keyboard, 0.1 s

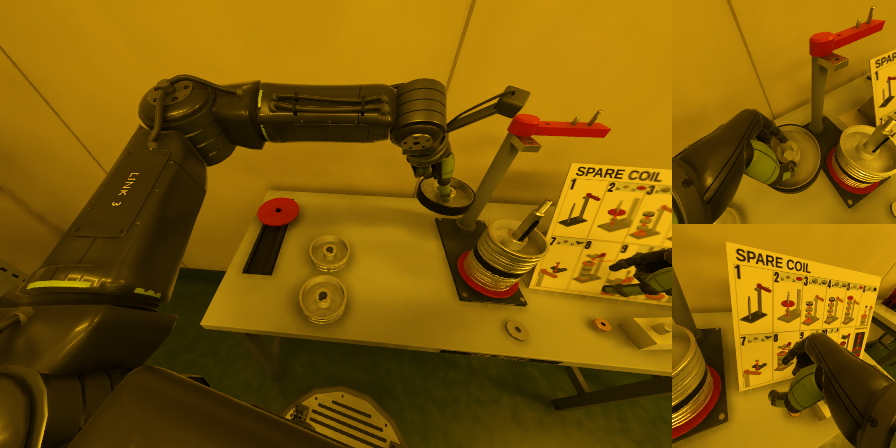R 536 380 229, -21 91 35, 71 -10 70, 29, tips 15 16 124, 15 77 126, 6 43 74, -10 41 66, -22 40 59. L 222 275 371, 41 90 -10, -25 1 -97, 17, tips 15 -24 124, 16 -68 125, 7 -45 63, -10 -42 56, -22 -42 50. Base. Head 17 45. Camera 514, 0 71 70, 100 0 0

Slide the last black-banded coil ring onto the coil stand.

R> x1 L> d15 r13 s12 q2 x15
